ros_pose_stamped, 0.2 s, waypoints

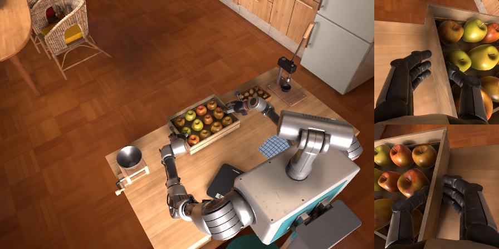R 763 -268 52, 67 38 -64, 29 -93 -24, 22, tips 0 -20 145, 23 19 147, 0 19 147, -23 19 147. L 747 93 51, 70 -31 -64, -21 -95 23, 21, tips 0 20 145, 23 -19 147, 0 -19 147, -23 -19 147. Base. Camera -172 465 1452, 55 -26 -80, -49 -87 -6
right_pose: {position: {x: 0.7634, y: -0.2684, z: 0.0516}, orientation: {x: -0.901, y: -0.091, z: -0.388, w: 0.170}}
right_gripper: {position: 0.0216}
right_thumb: {thumb_x: 0.0000, thumb_y: -0.0205, thumb_z: 0.1446}
right_index: {index_x: 0.0230, index_y: 0.0188, index_z: 0.1468}
right_middle: {middle_x: 0.0000, middle_y: 0.0188, middle_z: 0.1468}
right_ring: {ring_x: -0.0230, ring_y: 0.0188, ring_z: 0.1468}
left_pose: {position: {x: 0.7473, y: 0.0932, z: 0.0513}, orientation: {x: 0.905, y: -0.049, z: 0.396, w: 0.149}}
left_gripper: {position: 0.0212}
left_thumb: {thumb_x: 0.0000, thumb_y: 0.0204, thumb_z: 0.1450}
left_index: {index_x: 0.0230, index_y: -0.0186, index_z: 0.1465}
left_middle: {middle_x: 0.0000, middle_y: -0.0186, middle_z: 0.1465}
left_ring: {ring_x: -0.0230, ring_y: -0.0186, ring_z: 0.1465}
base: {forward: 0.0000, left: 0.0000, turn_left: 0.000}

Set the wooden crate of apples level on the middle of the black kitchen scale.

right_pose: {position: {x: 0.7684, y: -0.2675, z: 0.0416}, orientation: {x: -0.902, y: -0.089, z: -0.389, w: 0.166}}
right_gripper: {position: 0.0218}
right_thumb: {thumb_x: 0.0000, thumb_y: -0.0206, thumb_z: 0.1445}
right_index: {index_x: 0.0230, index_y: 0.0194, index_z: 0.1464}
right_middle: {middle_x: 0.0000, middle_y: 0.0194, middle_z: 0.1464}
right_ring: {ring_x: -0.0230, ring_y: 0.0194, ring_z: 0.1464}
left_pose: {position: {x: 0.7526, y: 0.0933, z: 0.0414}, orientation: {x: 0.904, y: -0.051, z: 0.396, w: 0.154}}
left_gripper: {position: 0.0220}
left_thumb: {thumb_x: 0.0000, thumb_y: 0.0203, thumb_z: 0.1450}
left_index: {index_x: 0.0230, index_y: -0.0189, index_z: 0.1466}
left_middle: {middle_x: 0.0000, middle_y: -0.0189, middle_z: 0.1466}
left_ring: {ring_x: -0.0230, ring_y: -0.0189, ring_z: 0.1466}
base: {forward: 0.0000, left: 0.0006, turn_left: 0.000}
